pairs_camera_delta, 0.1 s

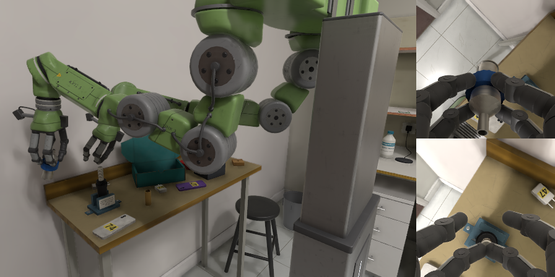R -392 68 910, -49 82 30, 17 -24 95, 35, tips 18 -26 146, 18 25 147, -18 6 144, -18 -6 144. L -458 59 758, -15 94 30, -2 -31 95, 14, tips 21 12 144, 18 -18 146, -18 -18 146, -18 17 146. Base. Camera 492, 2 -97 -25

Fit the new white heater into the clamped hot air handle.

R: position x=+2 y=-8 z=-1 grip=-1 thumb thumb_x=+0 thumb_y=+0 thumb_z=+1 index index_x=+0 index_y=+0 index_z=-1 middle middle_x=+0 middle_y=+19 middle_z=+2 ring ring_x=+0 ring_y=-19 ring_z=+2 | L: position x=+0 y=+0 z=+0 grip=-14 thumb thumb_x=-3 thumb_y=-29 thumb_z=-18 index index_x=+0 index_y=+46 index_z=-32 middle middle_x=+0 middle_y=+44 middle_z=-31 ring ring_x=+0 ring_y=-44 ring_z=-30 | base forward=+0 left=+0 turn_left=+0.0
